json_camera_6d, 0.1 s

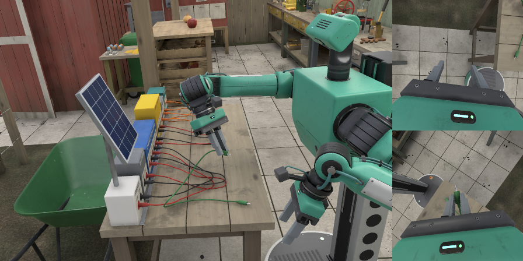R 80 61 1016, 41 91 4, -73 35 -59, 13. L 221 237 798, -35 82 46, 13 -44 89, 66. Base. Camera 1610, -8 -90 -44
{"right": {"position": [0.080, 0.061, 1.016], "rotation": [0.552, -0.212, -0.807, -0.727, 0.352, -0.590], "gripper": 0.013}, "left": {"position": [0.221, 0.237, 0.798], "rotation": [-0.927, -0.371, -0.048, 0.131, -0.442, 0.888], "gripper": 0.066}, "base": [0.000, 0.000, 0.000]}

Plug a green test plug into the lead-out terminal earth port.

{"right": {"position": [0.066, 0.023, 0.997], "rotation": [0.426, -0.216, -0.878, -0.825, 0.306, -0.475], "gripper": 0.000}, "left": {"position": [0.221, 0.237, 0.798], "rotation": [-0.927, -0.371, -0.048, 0.131, -0.441, 0.888], "gripper": 0.066}, "base": [0.000, 0.000, 0.000]}
